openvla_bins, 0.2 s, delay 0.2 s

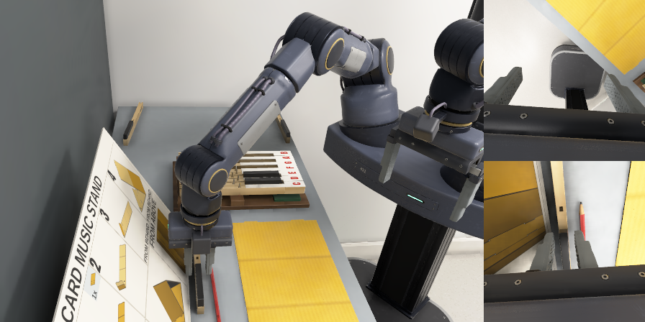R -82 202 840, -8 84 54, 99 -1 16, 26. L 274 48 679, -8 84 54, -68 -44 59, 110. Base. Camera 1444, 7 -84 -54

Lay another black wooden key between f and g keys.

128 128 128 128 128 128 0 128 128 128 128 128 128 255 128 128 128
